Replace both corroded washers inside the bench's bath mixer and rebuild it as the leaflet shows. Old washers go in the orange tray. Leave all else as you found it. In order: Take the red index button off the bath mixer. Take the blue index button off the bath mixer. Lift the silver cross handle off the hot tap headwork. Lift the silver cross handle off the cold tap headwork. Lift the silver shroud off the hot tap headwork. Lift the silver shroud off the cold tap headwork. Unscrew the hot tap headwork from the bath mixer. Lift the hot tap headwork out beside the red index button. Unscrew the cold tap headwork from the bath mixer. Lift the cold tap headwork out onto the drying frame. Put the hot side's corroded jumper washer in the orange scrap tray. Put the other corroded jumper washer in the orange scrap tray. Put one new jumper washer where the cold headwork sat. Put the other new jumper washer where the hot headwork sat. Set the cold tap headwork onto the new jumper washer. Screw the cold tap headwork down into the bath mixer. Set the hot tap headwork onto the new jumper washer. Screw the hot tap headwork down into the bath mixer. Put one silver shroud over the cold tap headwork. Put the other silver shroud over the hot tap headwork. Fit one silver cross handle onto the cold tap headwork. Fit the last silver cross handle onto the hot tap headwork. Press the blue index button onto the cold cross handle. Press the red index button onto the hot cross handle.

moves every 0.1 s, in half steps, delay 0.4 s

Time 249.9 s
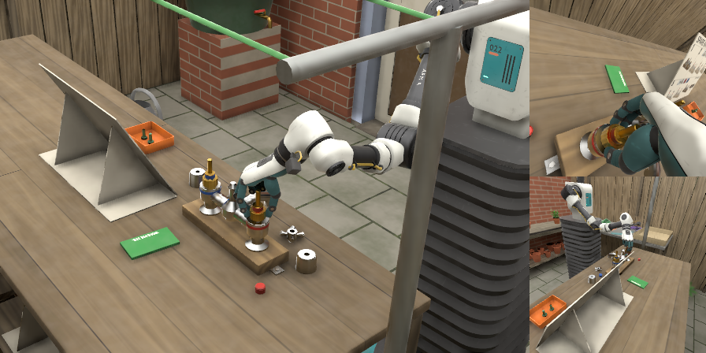C530 R501703563501600500408501539029t514525624i524569625m506568625r490543556l478541551e583681602

R502498500500524500500t501496500i500504500m500504500
Rt501496500i500504500m500504500
Ri500503500
Ri500502500r500499502l500499502
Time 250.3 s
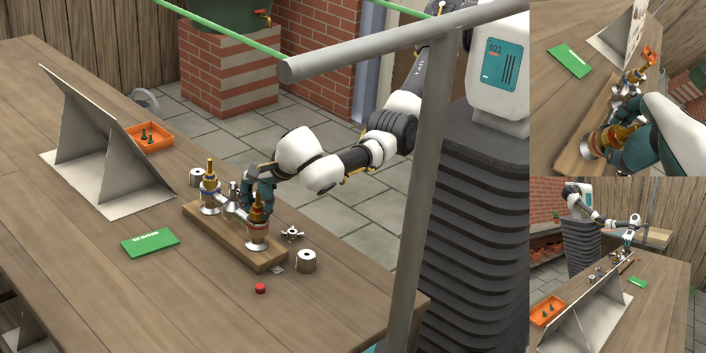C530 R500703563500600500443500582031t513523624i524570626m506570626r490542556l478541551e575668595

R502498500500494500500m500501500r500499506l500498505
R502498500500476500500r500499505l500499504
R504500500500452500500t501500500
R504500500500422500500r500500502l501500502
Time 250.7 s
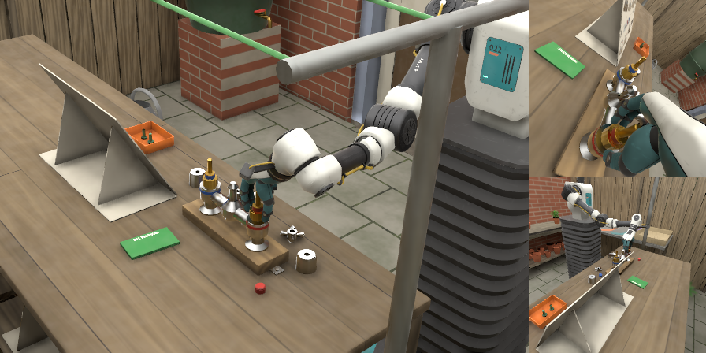C530 R500703563500600500445500584039t514520624i524574626m506573626r490542556l478541551e574667594

R504500500500402500500r500500502
R502498502500394500500r500500502l500500502
R502498502500394500500r500500502l500500502
R502498502500394500500r500500502
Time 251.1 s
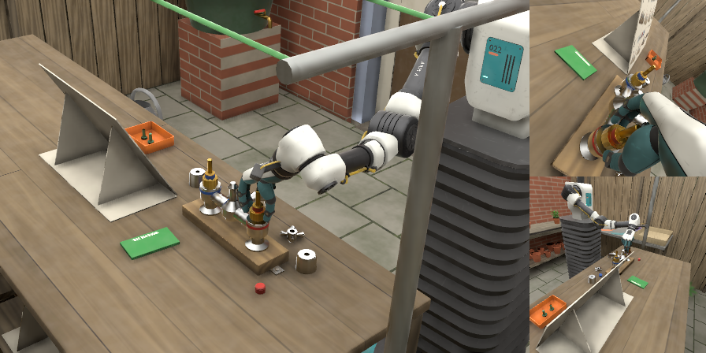C530 R500703563500600500421500561040t515519624i524574626m506574626r490541562l478540556e580676598

R502500500500392500500r500500502
R502498500498392500500r500500502l500500501
R502498500498394500500
R502500500500392500500
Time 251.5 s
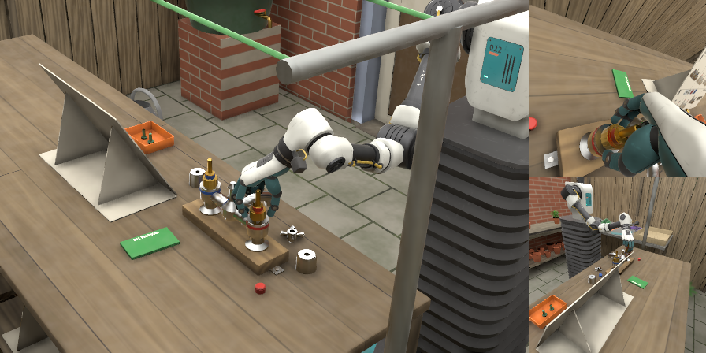C530 R501703563501600500401501490040t515519624i524574626m506574626r490541564l478540558e584687608

R502500500500392498500l501499501
R502498500498392498500
R500498500498392498500
R500500502500392498500
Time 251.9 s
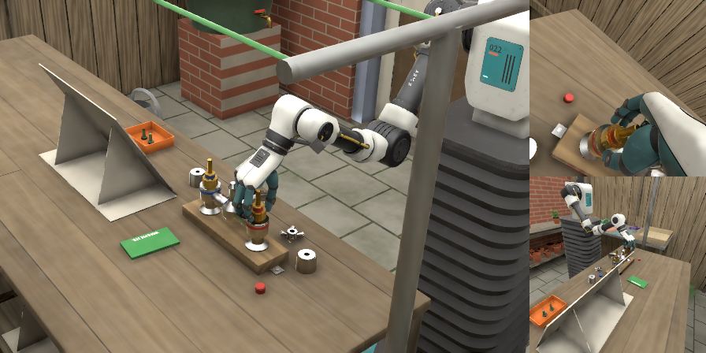C530 R501703563500600501436500423040t515519624i524574626m506574626r490540566l478540559e575689621

R502498500500398498500
R502496500498408498500
R502496500498420498500
R502498500500430498500t500505500i500494500m500494500
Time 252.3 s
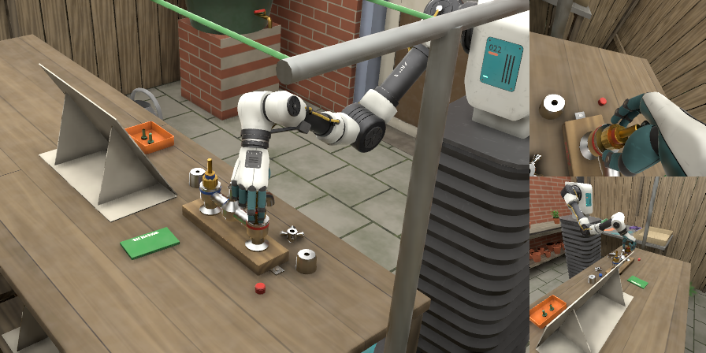C530 R500704563499600501518501402040t515519624i524574626m506574626r490540566l479539560e560680625

R504498498500440500500
R504498498500470500500i500494500m500494500
R502496500500510500500t500501500i499498500m500499500
R502498502500544500500t500514496i499493498m500494497r500500498l500501498
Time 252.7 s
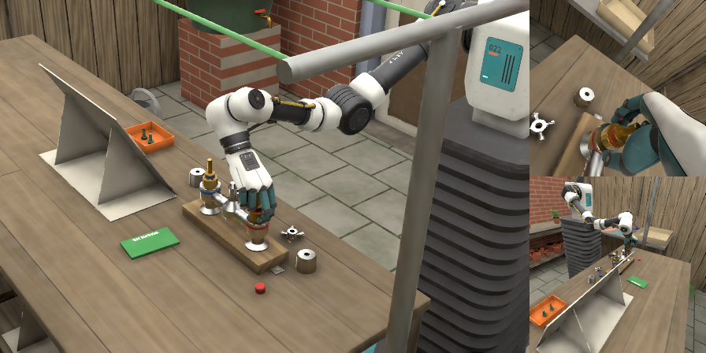C530 R500704563501600500567500426035t515522624i524572626m506571626r490540566l479539560e551663616

R502498502500566502500t502526492i498488496m500488495r500500497l500500497
R504498500502576502500t503527492i498486496m500487495l501500497
R504498500502588500500t503523493r500500497l501500497
R504498500500600500500t502516496i498490498m500491497r500500497
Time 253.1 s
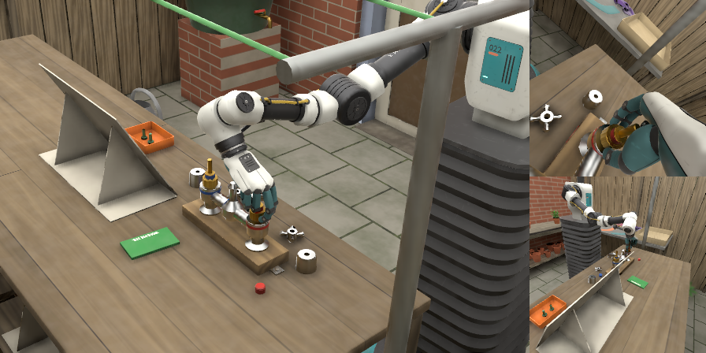C530 R500703563501600500563500422031t515523624i524569626m506569626r490540566l479539560e551663616

R504498500500606500500l500500498
R502498498500606500500r500500497l500500498
R502498498500606500500l500500498
R502498498502608502500
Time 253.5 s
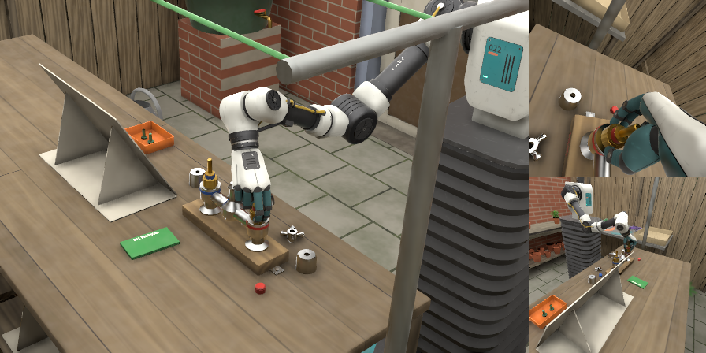C530 R500704563500600501505501400028t515525624i524569625m506568625r490540562l479539556e560680626

R502498498502608502500t502515497i499491498m500492498r500501497l500501498
R502498498502608500500t502514497i499492498m500493498
R504498498502608500500t502513497
R504500498504608500500t502512497i498493498m500494498r499501499l500501499
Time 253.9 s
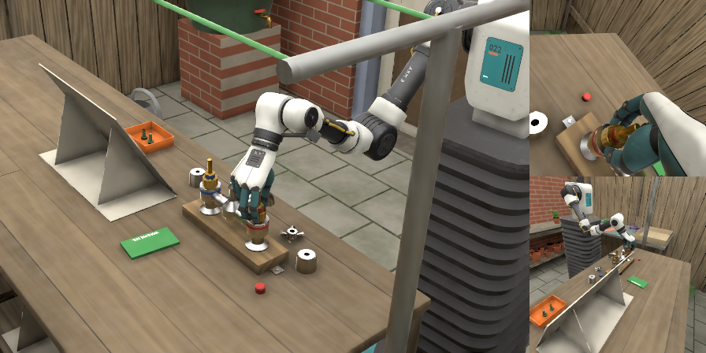C530 R500703563501600500427500431029t515524624i524569626m506568625r491540559l479539553e574689621

R502498498504608500500i499494498m500495498
R502498498504606500500r499501499l500501499
R502498498502606500500t502514497i499493498m500494498r500501499
R502498498502606500500t502513497
